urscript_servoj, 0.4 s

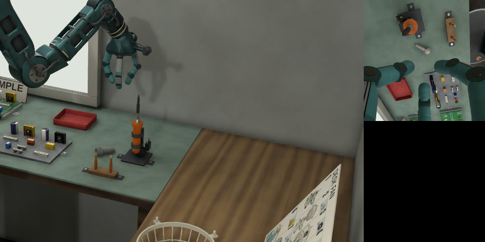R joints 17 19 110 -7 -90 -171, 498 -140 275, 0 1 -100, -88 48 1, 34, tips 0 -25 152, 22 13 152, -22 13 152. Torso joints 795. Camera -892 -1161 976, 78 45 -43, 53 -85 8
servoj([0.2941, 0.3390, 1.9133, -0.1253, -1.5708, -2.9792])
rq_move(197)
set_thumb([0.000, -0.025, 0.152])
set_index([0.022, 0.013, 0.152])
set_middle([-0.022, 0.013, 0.152])
set_torso([0.795])

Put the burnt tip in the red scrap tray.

servoj([0.3610, 0.3994, 1.5874, -0.1432, -1.3001, -2.9362])
rq_move(196)
set_index([0.022, 0.013, 0.153])
set_middle([-0.022, 0.013, 0.153])
